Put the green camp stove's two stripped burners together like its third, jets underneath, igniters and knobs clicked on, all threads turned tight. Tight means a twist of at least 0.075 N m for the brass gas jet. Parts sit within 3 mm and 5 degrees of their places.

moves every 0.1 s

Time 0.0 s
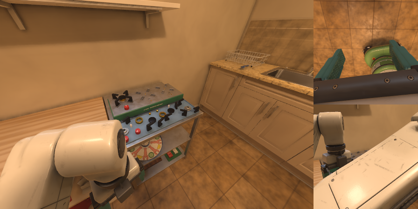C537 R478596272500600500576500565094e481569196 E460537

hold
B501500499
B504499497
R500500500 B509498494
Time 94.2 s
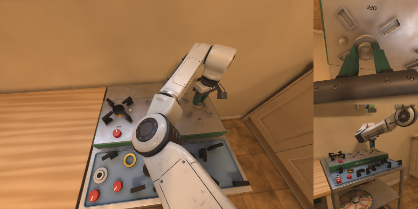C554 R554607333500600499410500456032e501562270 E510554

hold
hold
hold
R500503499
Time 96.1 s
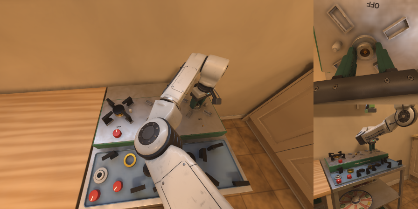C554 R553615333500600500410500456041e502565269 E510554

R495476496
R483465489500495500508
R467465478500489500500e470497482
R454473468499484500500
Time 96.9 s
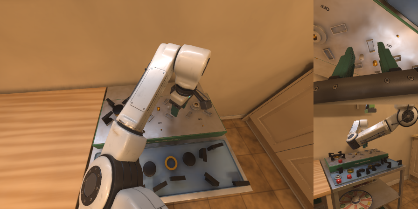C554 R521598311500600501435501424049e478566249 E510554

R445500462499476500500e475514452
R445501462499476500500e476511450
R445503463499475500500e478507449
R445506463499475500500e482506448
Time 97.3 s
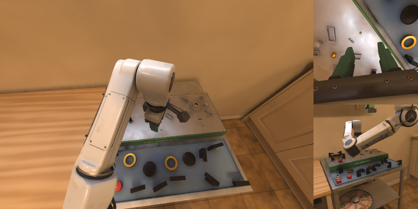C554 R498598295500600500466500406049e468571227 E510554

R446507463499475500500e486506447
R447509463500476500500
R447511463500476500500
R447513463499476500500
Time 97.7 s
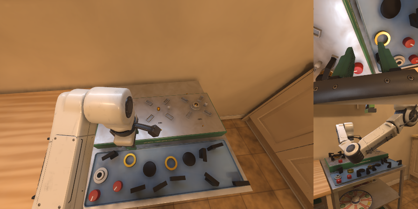C554 R475603279501600501502501400049e464574205 E510554

R447514464499477501500
R448518465500479501500e506510461
R449521465500481500500e508511465
R452526467500482500500
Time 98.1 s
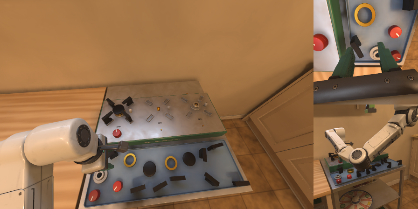C554 R453611264501600500532500405049e466578188 E510554

R456532470500484500500
R466534477500489501500
R480530486
R492521494
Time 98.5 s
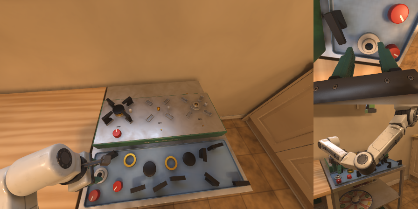C554 R441624256500600501544500410049e470581180 E510554

R497510498
hold
hold
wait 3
R501499501
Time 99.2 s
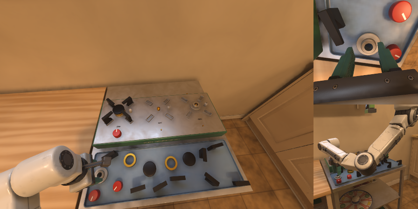C554 R441626256500600500544500410049e471582179 E510554

hold
R500499500
hold
hold
R500501497
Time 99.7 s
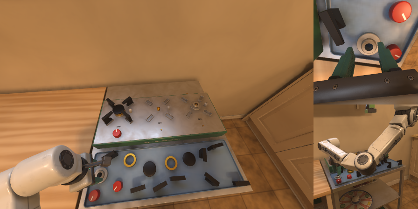C554 R441625256500600500544500410049e470582179 E510554

R501503494
R501508495
R500513498
R500513499e505507502
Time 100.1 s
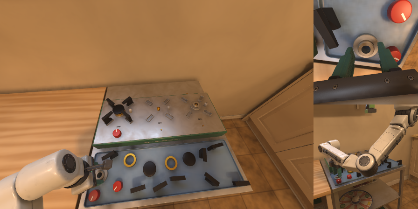C554 R441630254500600500544500410049e472583178 E510554

R500509500
R500504500
hold
hold
R501500500500500500474
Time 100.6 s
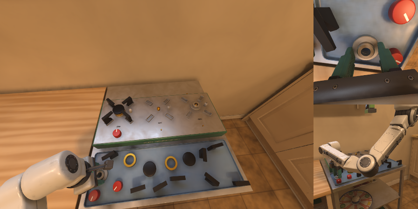C554 R441631254500600500544500410049e473585178 E510554

hold
hold
hold
hold
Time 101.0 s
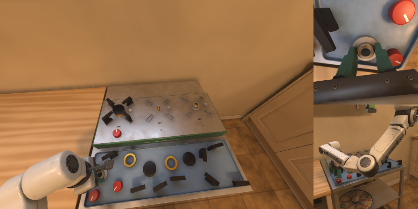C554 R441631254500600500544500410034e473585178 E510554

hold
hold
hold
hold
R500499500500500500490
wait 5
R502481503
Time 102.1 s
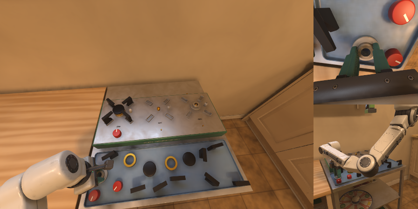C554 R441631254500600500544500410031e473585178 E510554

R505461507
R514451517499500500500
R525452529e485485529
R534459539
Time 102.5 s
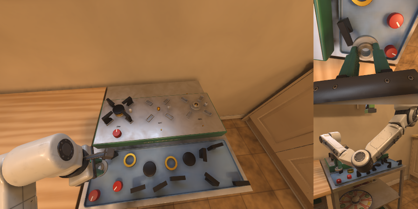C554 R447613261500600500544500410031e467578184 E510554

R538468545
R541477548
R542483550
R542487551
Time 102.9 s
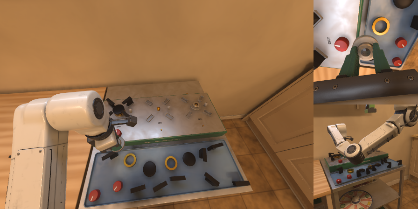C554 R464602281500600499544500410031e464574204 E510554

R543490551
R544494551
R544497552e515494553
R543500552e520494553
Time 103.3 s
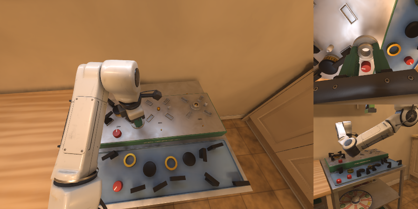C554 R482600303500600499544499410031e467569227 E510554

R543503551e523493550
R541507549e524492546
R537512544e525495540
R524517530
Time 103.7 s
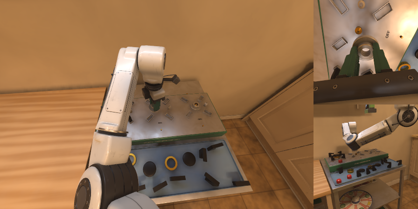C554 R500602324500600499544499410031e478566248 E510554

R512519515
R503514504
hold
hold
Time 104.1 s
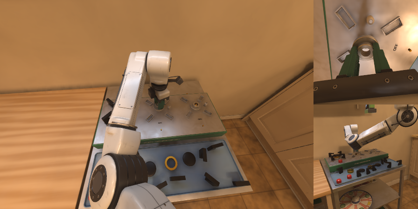C554 R503608328500600500544500410031e481568250 E510554

hold
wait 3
R499499499
hold
hold
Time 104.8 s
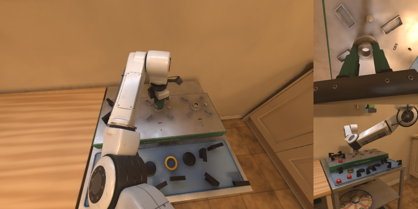C554 R503608328500600500544500410031e480568250 E510554

hold
R500502500
R501504501
R501508501
R500512500
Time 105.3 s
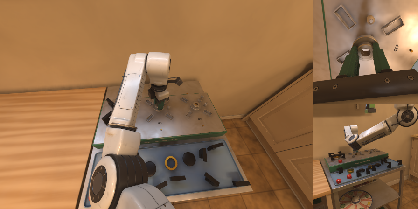C554 R503610328500600500544500410031e481568250 E510554

R500514499
R500512499
R500507500
hold
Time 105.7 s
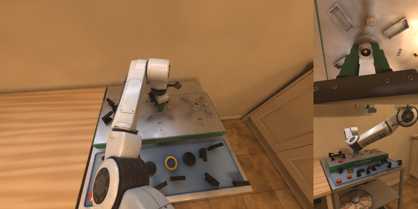C554 R503615328500600500544500410031e481571249 E510554

hold
hold
R501500500500500500511
hold
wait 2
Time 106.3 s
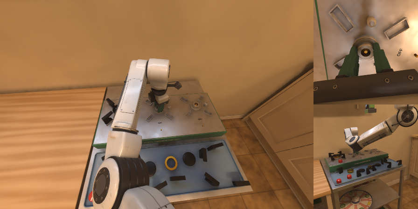C554 R503615328500600500544500410037e482571249 E510554

hold
hold
R498493497
R495480492500499500500
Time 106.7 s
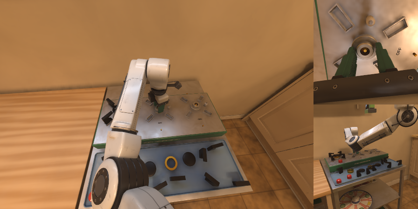C554 R502613327500600500544500410041e481570249 E510554

R488473479500496499525
R478476460500492499500e481507468
R471486447500488500500e480516454
R469494442500486500500e478513447
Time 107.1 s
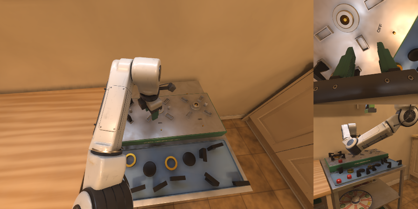C554 R493605310500600501556501417052e474573236 E510554

R468502441499485500500e479509443
R467507441499485500500e484511440
R469514443499485500500e487508438
R470521444499485499500e494510437
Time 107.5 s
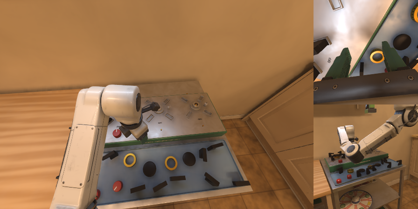C554 R481608289500600501570501429066e467577211 E510554

R472529448499486499500e505517441
R476538456500488500500e510517447
R483540468499491500500e507509459
R490535482499495500500e506506476
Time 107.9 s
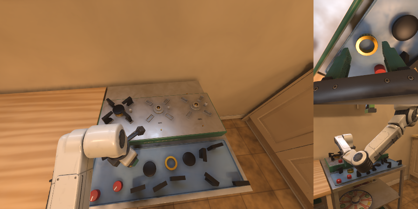C554 R471624269501600500582500443066e469582189 E510554

R497524493
R500511498
hold
hold
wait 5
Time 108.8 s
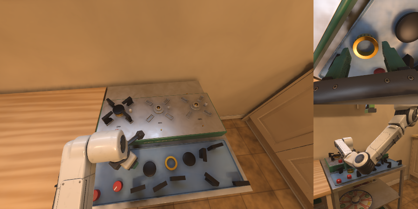C554 R470629268501600500583500444066e471584186 E510554

R501506501
R501512501
R501513500
R500509500
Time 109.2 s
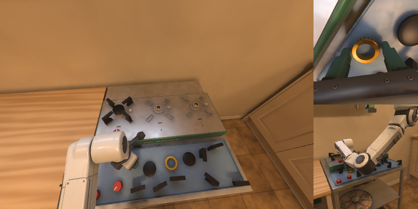C554 R471633268501600500582499443066e472585186 E510554

hold
R500501500
R500500499500499500481
hold
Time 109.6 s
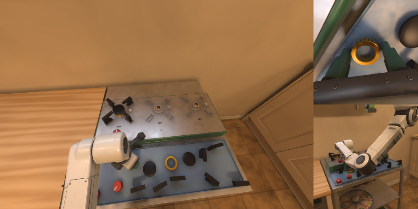C554 R470634268501600500583499444066e472586186 E510554

hold
hold
hold
hold
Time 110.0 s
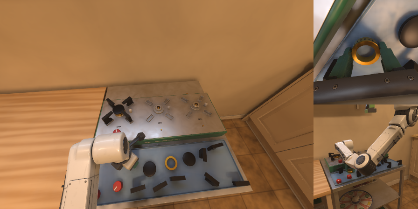C554 R470634268501600500583499444055e472586186 E510554

hold
hold
hold
R500499500500500500490
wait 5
R502478504
R505457510
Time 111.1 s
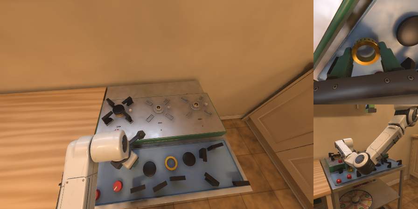C554 R471628269500600500583500444055e471585187 E510554

R511446520
R517447531500501501500
R523453542
R527461548500500500500
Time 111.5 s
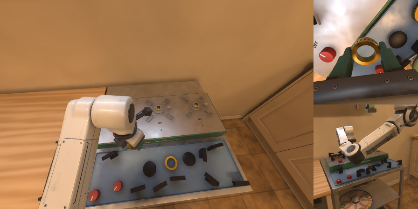C554 R479607284500600500583500444055e464575203 E510554

R530471553e502482562
R531478556e509484562
R532486558e514484560
R532493558e519484558
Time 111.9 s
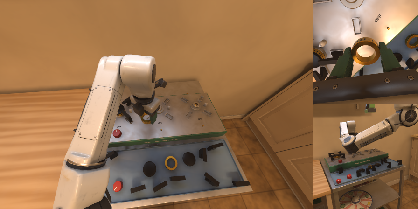C554 R492599308500600499583500444055e467567230 E510554

R531505558
R529516554
R520527538
R510530520
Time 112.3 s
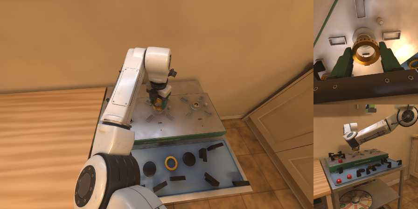C554 R503607327500600499583500444055e477563249 E510554

R503521507
hold
R499501500
hold
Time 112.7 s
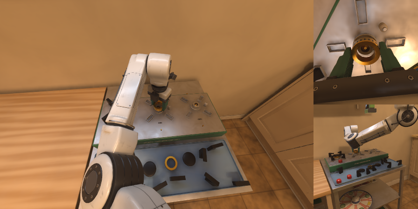C554 R503610328500600500583500444055e479565250 E510554

R499500500
R499501499
R499504499
R499506500
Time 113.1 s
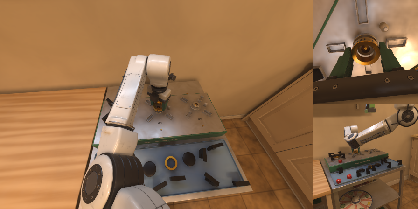C554 R503612328500600500583500444055e479566250 E510554

R499506500
R500506500
R500507500
hold
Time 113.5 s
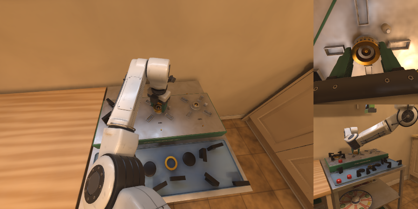C554 R503614328500600500583500444055e479567249 E510554

hold
R500501499500500500510
R500501499500500500509
hold
R500501500
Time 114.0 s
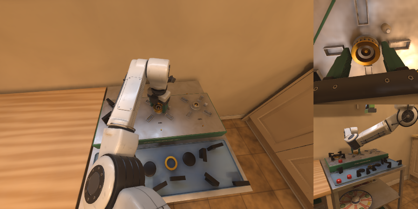C554 R503615328500600500583500444065e479567249 E510554

R500498500
R501489499
R502480494
R504481478e491504486
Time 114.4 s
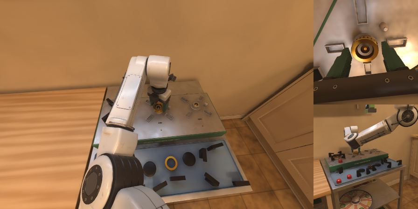C554 R503611327500600500583500444064e478565249 E510554

R508488461501500500505e488515473
R511496448e488522463
R513502442
R514508439
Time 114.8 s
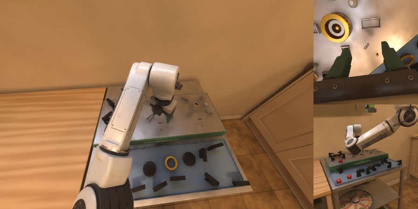C554 R507608307500600502583501444064e473574235 E510554

R513511439e491518456
R513514440e491513455
R513516441e490507455
R513521443e492505454
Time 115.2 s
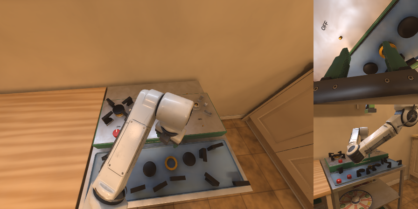C554 R513614282500600502583501444069e470580215 E510554

R511525448e498509454
R509527463e504512463
R506524478
R502515490
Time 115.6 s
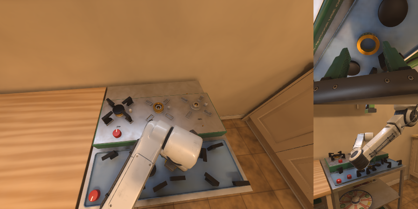C554 R516624266500600501583501444069e470584199 E510554

hold
hold
hold
R500510499
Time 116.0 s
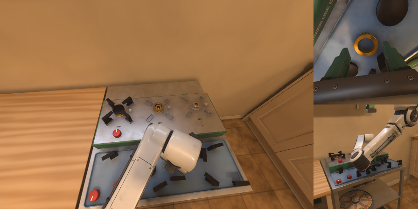C554 R516626265500600501583501444069e470584198 E510554

R500520499
R501521500
R500515500
R500507500
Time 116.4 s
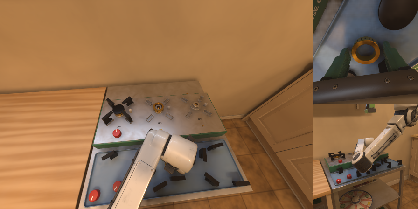C554 R516634265500600501583500444069e472586196 E510554

R500502500
hold
R500500500500500500478
hold
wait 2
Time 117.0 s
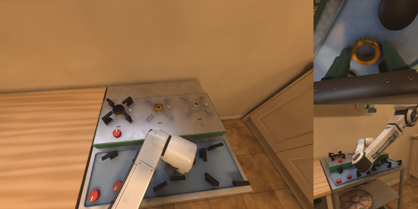C554 R516634265500600501583500444063e472586196 E510554

hold
hold
hold
hold
R500499500500500500490
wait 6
R503482505
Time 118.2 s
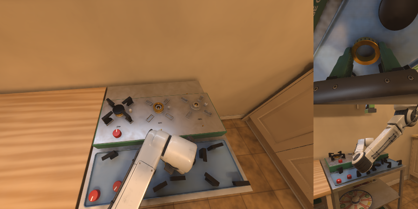C554 R516634265500600501583500444055e472586196 E510554

R507465511
R513459523499500500500
R519461534
R524467543
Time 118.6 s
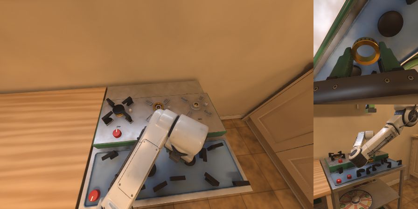C554 R522619275500600499583500444055e472583213 E510554

R526473547
R528479549
R528483550
R528487551
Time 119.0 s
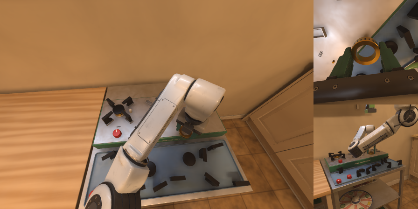C554 R532610292500600499583499444055e478576239 E510554

R528489552
R529492553
R529496552
R528501551
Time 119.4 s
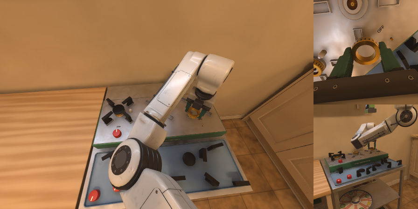C554 R545606317500600499583499444055e490568260 E510554

R525505548
R517511535
R509514521
R502510509
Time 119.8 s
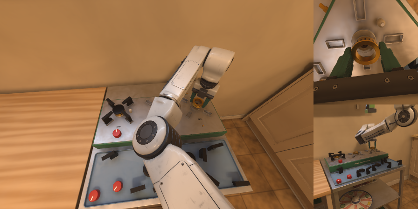C554 R554609332500600499583499444055e501564270 E510554

R500504503
hold
hold
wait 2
R499500499
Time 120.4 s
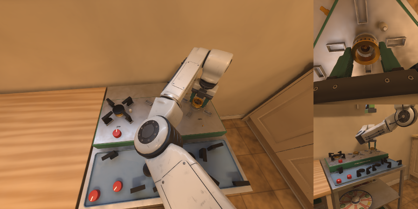C554 R554610333500600500583500444055e502564270 E510554

hold
hold
R500499500
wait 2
R500500500
R500502500
